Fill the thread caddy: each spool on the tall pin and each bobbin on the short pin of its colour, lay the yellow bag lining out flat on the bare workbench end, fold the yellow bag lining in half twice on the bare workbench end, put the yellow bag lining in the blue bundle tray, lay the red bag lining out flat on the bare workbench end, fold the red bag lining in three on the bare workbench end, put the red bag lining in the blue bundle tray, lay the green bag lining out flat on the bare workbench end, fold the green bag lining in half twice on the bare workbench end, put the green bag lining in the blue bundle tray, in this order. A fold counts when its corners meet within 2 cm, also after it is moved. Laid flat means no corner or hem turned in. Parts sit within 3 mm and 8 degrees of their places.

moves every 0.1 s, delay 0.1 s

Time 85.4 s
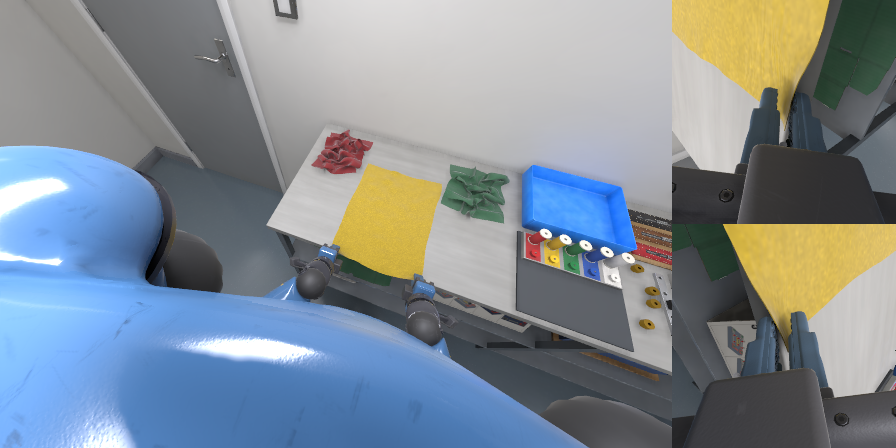C562 R565684298527570567525428565002e562640180 L500684324526570567474572435002e415641244

R498503497
hold
hold
hold
hold
hold
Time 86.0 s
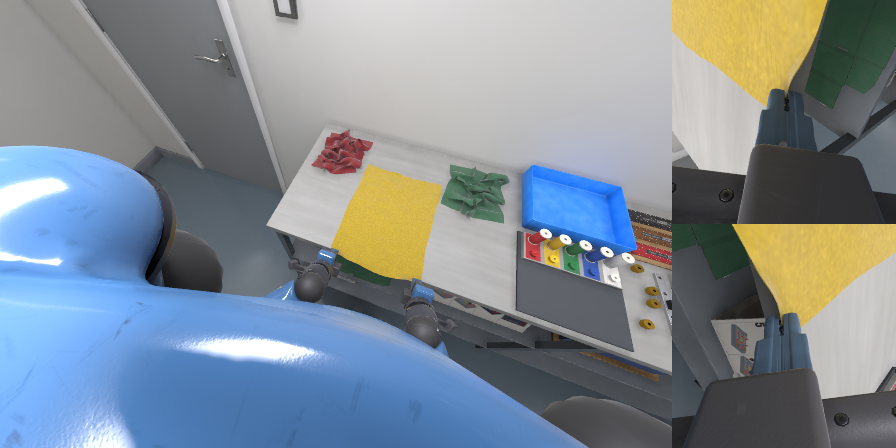C562 R564685297527570567525428565002e563639179 L499685323526570567474572435002e414641244

hold
R501500500 L501500499
hold
R500500500
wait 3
R503490506499500501500 L502490506499500500500
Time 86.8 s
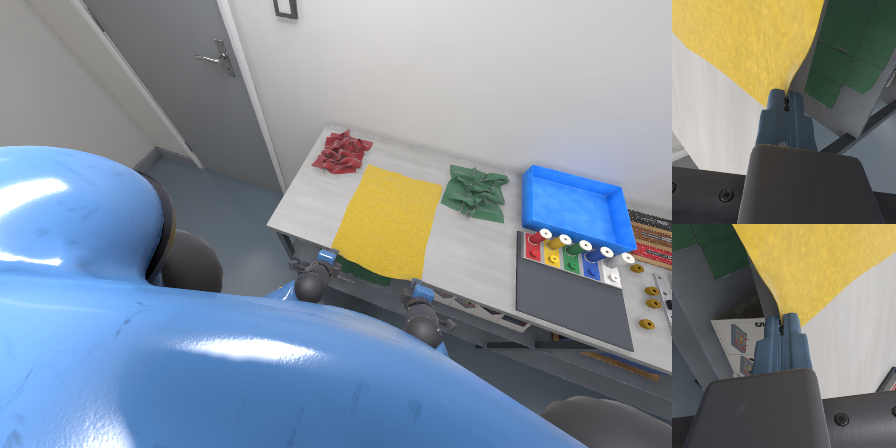C562 R565685297527570566525429565002e563639179 L499685323526570566474571435002e414641244

R506479513497500502500 L506479514497500501500
R510467523495500502500 L510468523494500502500
R513459532493500502500 L513460531493500503500
R516458539491500503500 L515458538491500504500
R517461543490500504500 L517460543490500504500
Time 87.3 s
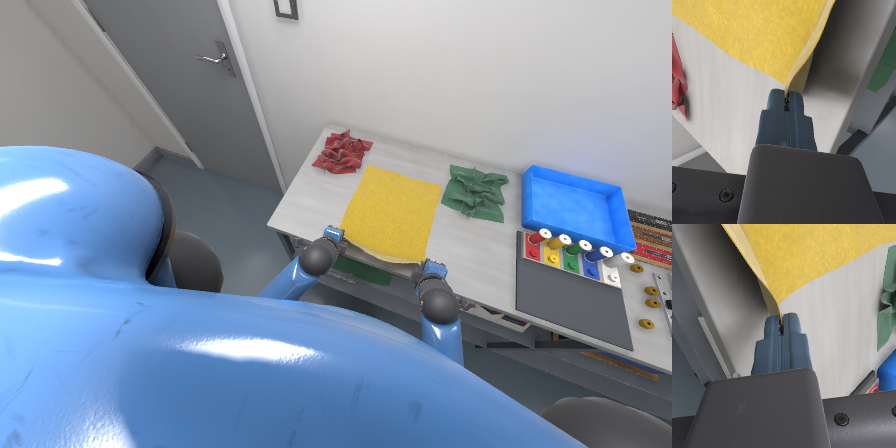C562 R570667311523577559528436572002e553650202 L505667337523577559471563428002e437650251

R519463545490500504500 L519463546490500504500
R520467547489500504500 L519468547490500505500
R520473549488500504500 L520473549488499505500
R520479551487500505500 L521480551487499505500
R521490553486501505500 L521492553485500506500
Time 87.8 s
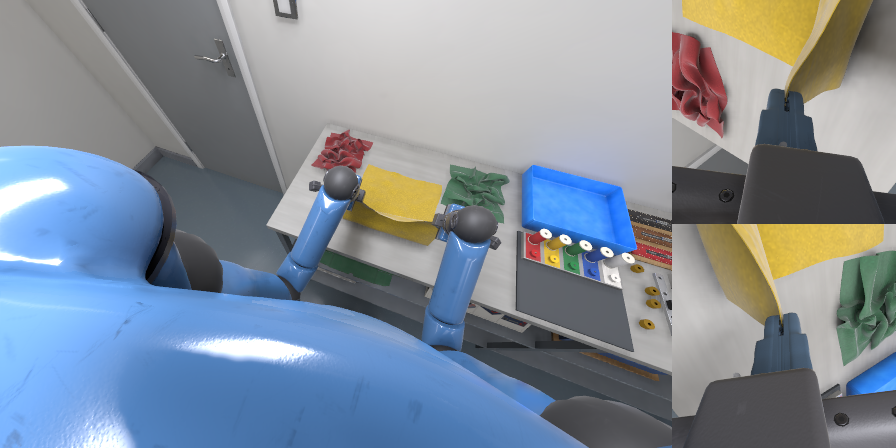C562 R581651337516590541533456584002e560649253 L516651363516590541467544416002e470649289

R522500553486501505500 L521504553484500506500
R520510550486500506500 L520513549486500505500
R518515546486500506500 L518518544488500505500
R517519541489500504500 L517522540490500504500
R516522539492500503500 L516524537493500503500
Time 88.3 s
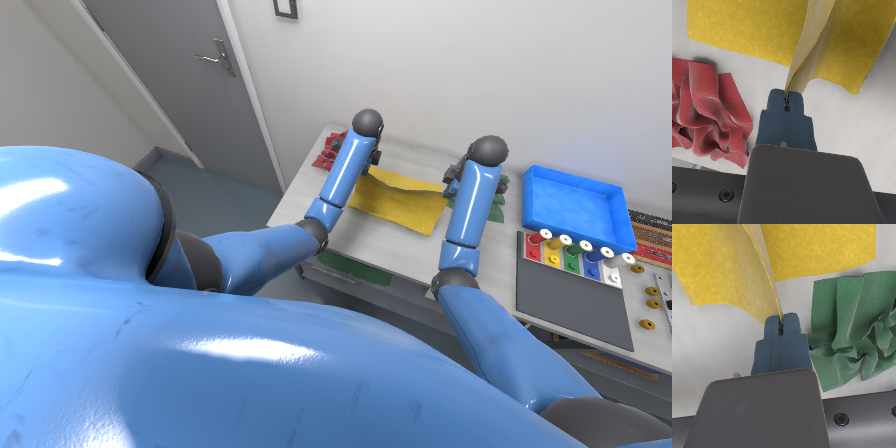C562 R592657363506599515536484592002e570631284 L526659389506599515463516408002e485631317

R514525536494500502500 L514525534495500502500
R513525532496500501500 L513525530496500501500
R512524529498500501500 L512524527497499501500
R510521526499501501500 L510521523498499501500
R508518521499501500500 L509518518499500500500
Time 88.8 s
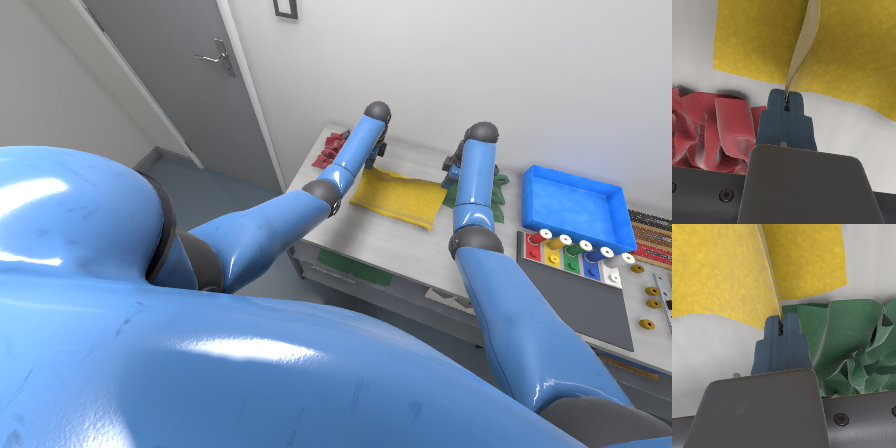C562 R600669380502600506537494593002e576612300 L533671405502600506464506407002e492612332

R504512512499500500500 L506512511
hold
hold
R499500500
hold
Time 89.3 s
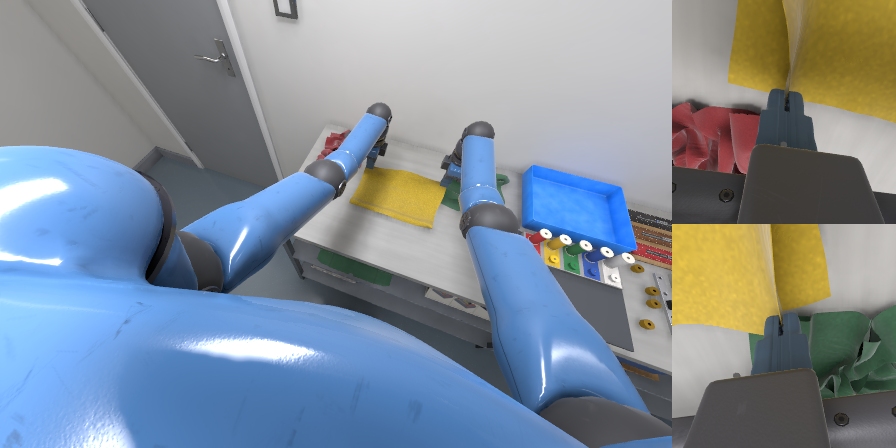C562 R601672384502600505537494593002e577604305 L535674408503600506463506407002e494606336

hold
hold
hold
hold
R502506504504500499500 L501504504503500499500
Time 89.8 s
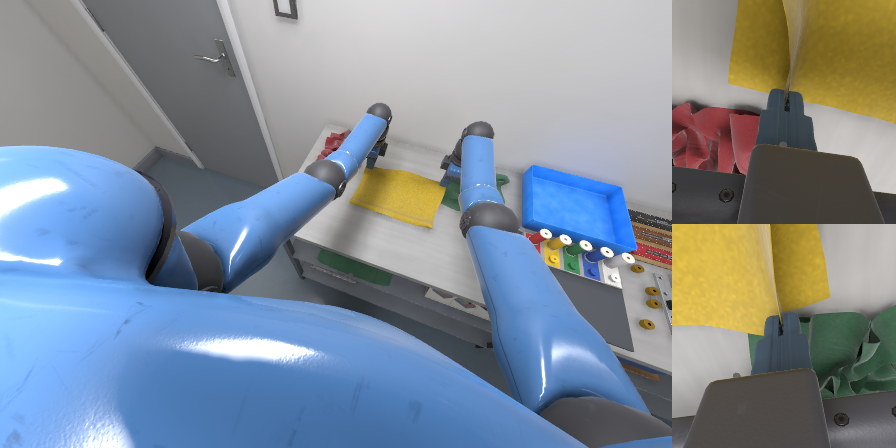C562 R601672384502600505537494593002e577604305 L535674408502600506463506407002e494606336

R504513509507500497500 L503510509506500498500
R506518512509500496500 L505515513509500497500
R506521513511500496500 L506516516511500496500
R505519512510500496500 L506515514511500496500
R504514509508500497524 L505513511510500496524
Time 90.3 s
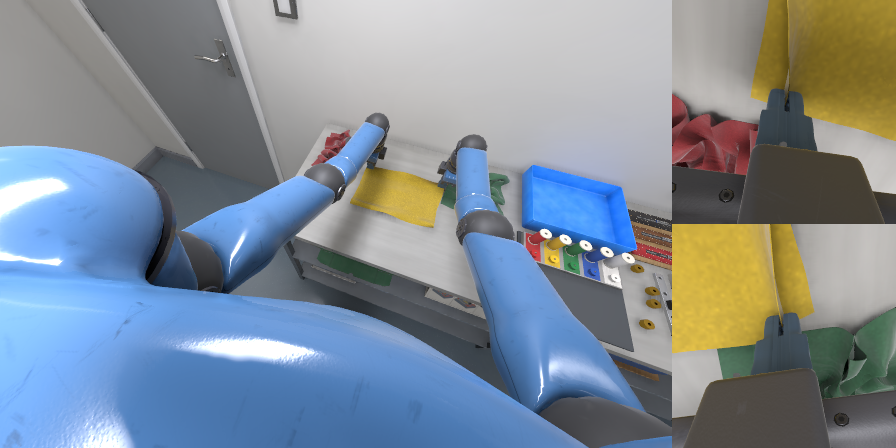C562 R604682390509597521536477590002e576609302 L537682415508597522464523410002e493609334

R503510507507500498500 L504510509508500497500
R502508505506500498500 L502508507506500497500
L502503504
R500500501 L500500501
R500498501 L500500500
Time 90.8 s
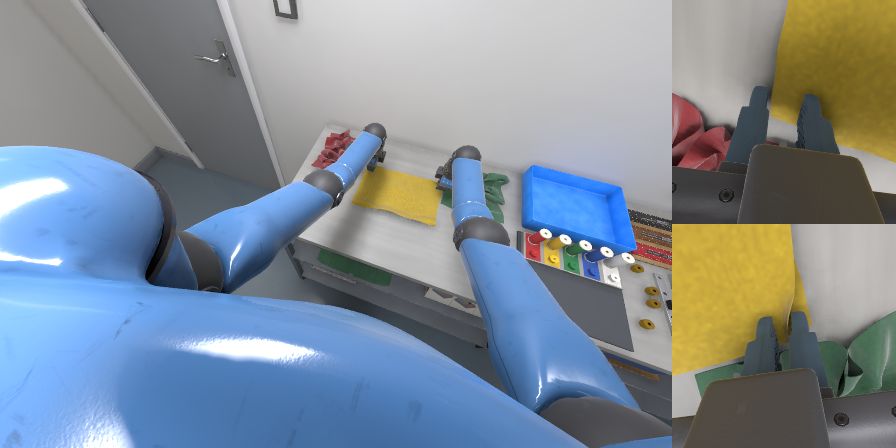C562 R605685393511595529535469588026e576611301 L539685418512594530465533412026e492612333

R500498501501500500500 L500499501501500500500
R502498506504500498500 L502499506504500499500
R504496509506500497500 L505497509506500498540
R499482500501500500500 L508484501500500500540
R492469486495500502500 L510473488493500503540
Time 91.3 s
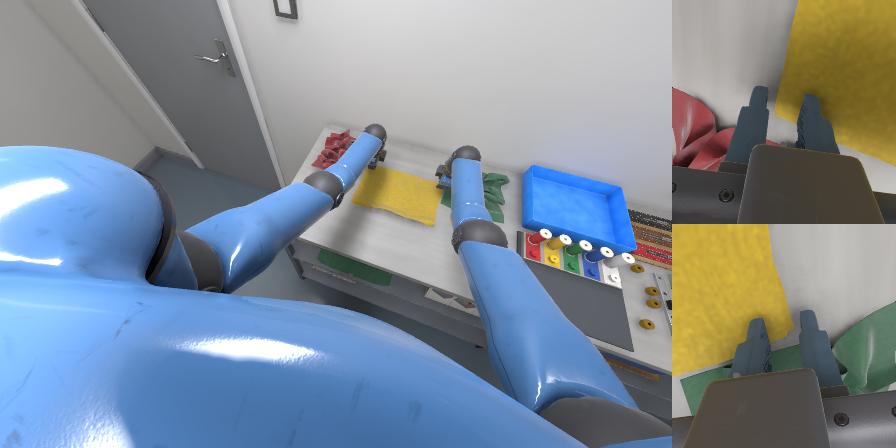C562 R605679393513594532535466587026e575614298 L541680419513594532465535413030e493611332

R486474474495500502500 L515478476491500503540
R482487465 L519493466492500503540
R481492462 L521501463493500503537
R479492458499500500500 L523501460493500503500
R474492451 L527501453491500503500
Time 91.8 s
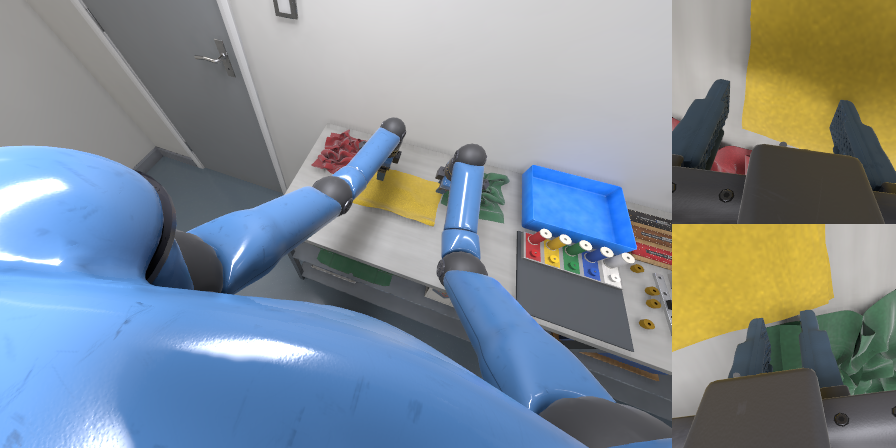C562 R596672376512595529535469588026e569632283 L551677403507598520464521409088e499613327

R469493444500500500540 L529504450490500503500
R466494439503500499540 L524512458492500503500
R464497437507500497540 L516520471495500502500
R463501437510500496540 L508521486497500501500
R462504438513500495540 L502518495
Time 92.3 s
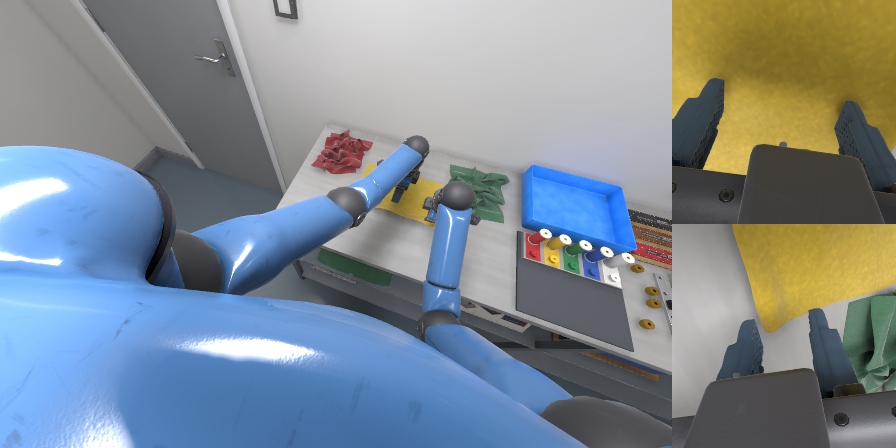C562 R577670344516591539533458585053e557650250 L562685384502600507463508407088e506612322

R462506439515500494531 L497510495498496500500
R462506440516500494500 L493507489497491501500
R465506443515500495500 L489506482496484501500
R469505449513500495500 L486506475495478501500
R477503462510500496500 L483505469497470501500
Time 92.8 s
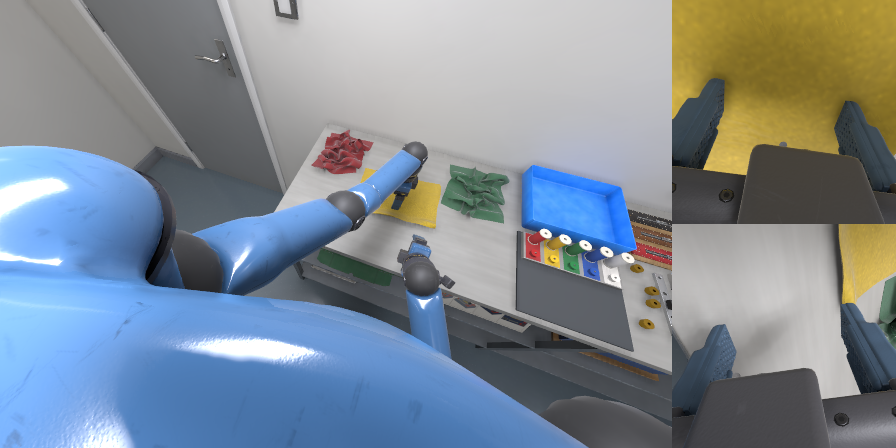C562 R557673313525574562527433569084e560649202 L558687376500600500485500401088e503619319

R485502476507499498500 L481503466500464500500
R493501489 L481503466500461500500
L483503469499460500500
L486503473500459501500
L489503477500460501500
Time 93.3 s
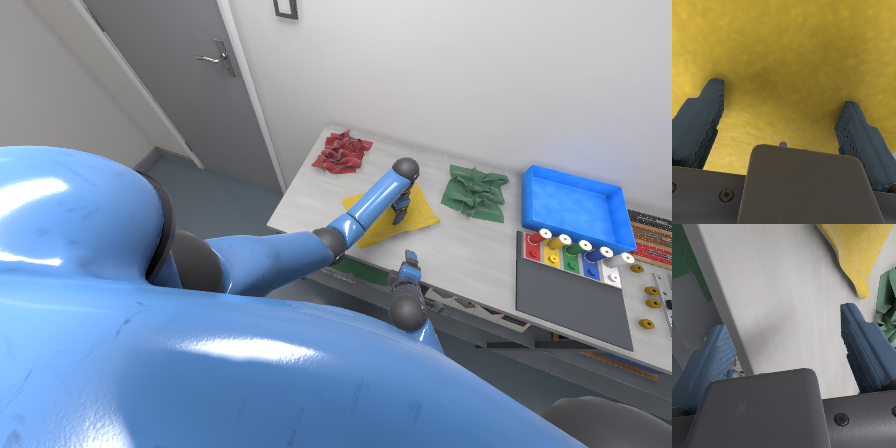C562 R553673307526570567526428565084e568646195 L550687360500600500554500416088e493636304

R500501500 L491503482499461500500
L494503487500464500500
L496503492500469501500
L497503495499475500500
L498503498500483500500
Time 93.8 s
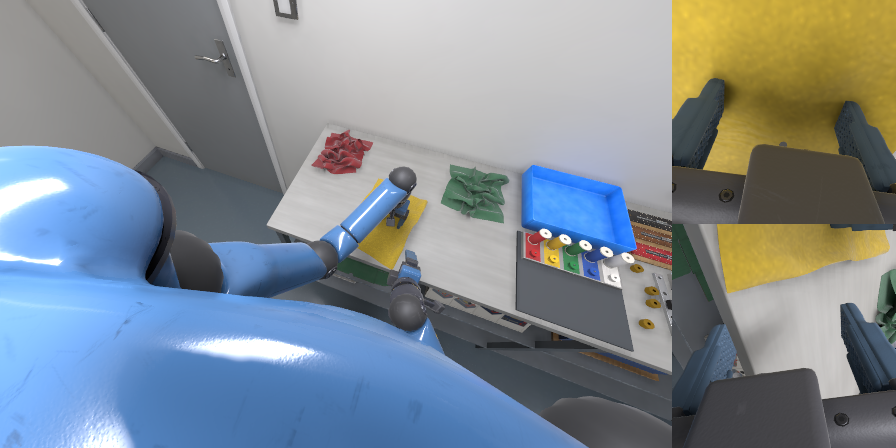C562 R553673307526570567526429565084e568646195 L547687354500600500593500463088e489640300

L499501499500489501500
L499491499
L497481499500500500494
L493476496503506502495
L487478490505513506500
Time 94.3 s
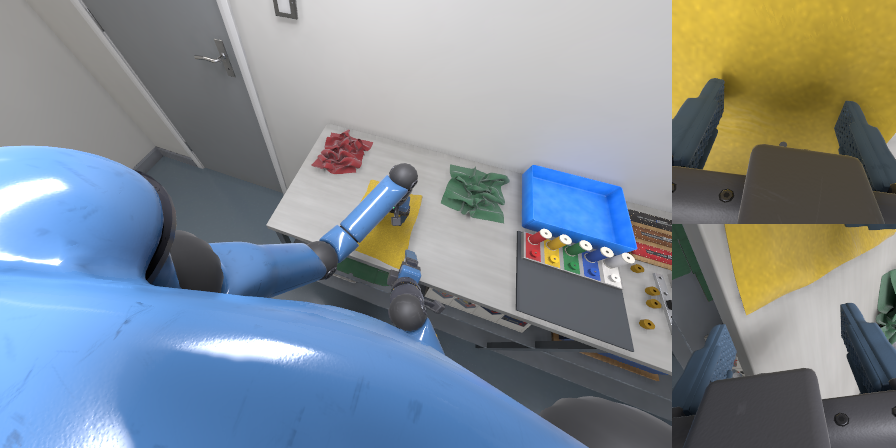C562 R553673306526570566526429565084e567646194 L545680352499600502595502468082e489640298

L480486485508521509500
L476494483510526511500
L474498482511528512500
L474498482510529513500
L474499482509530513500
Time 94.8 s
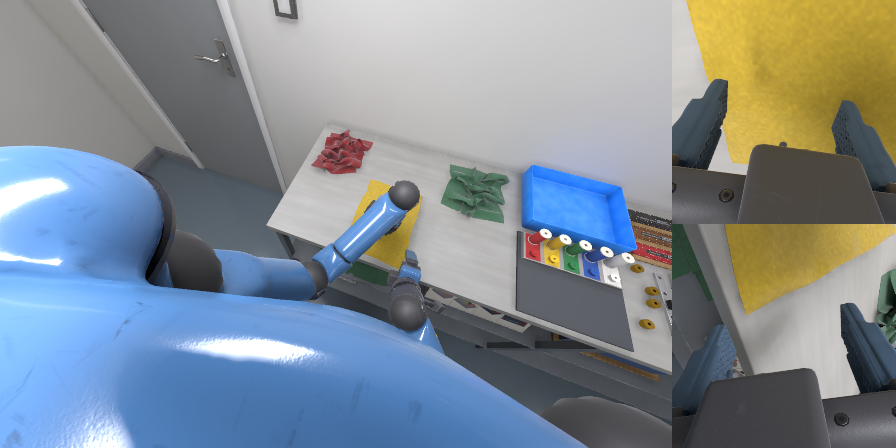C562 R553673307526570567526429565084e567646195 L532676344485596524567528431083e480647286

L475499482509530511500
L476498482509530509500
L478497483511530508500
L479497483513530505500
L479497482514530503500
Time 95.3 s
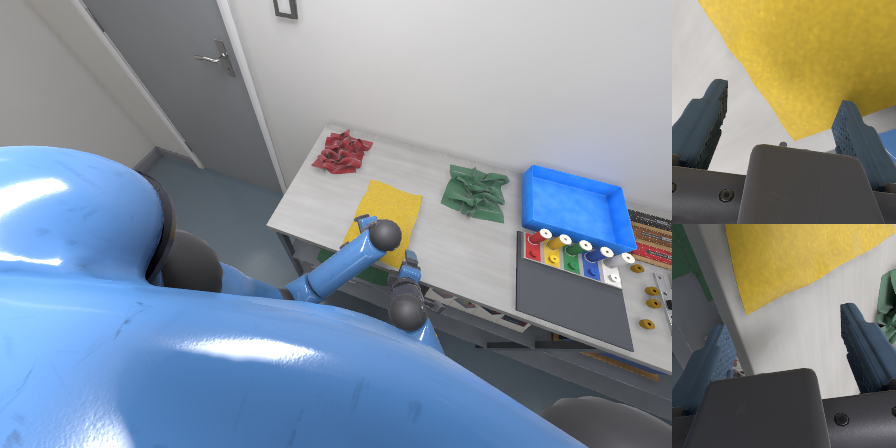C562 R553673307526570567526429565084e567646195 L520675334492586551514552416083e458653269

L480497482514529501500
L483498483513527499500
L486498485510522498500
L489498488508517498500
L493499492506512498500
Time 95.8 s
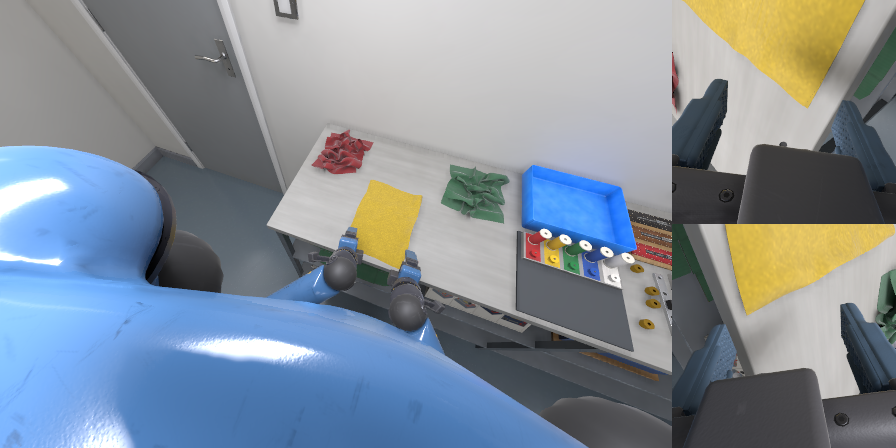C562 R553673307526570567525429565084e568646195 L511673325521572566478569431083e427648255

L496500495503508499500
hold
L500500500501501500500
hold
hold
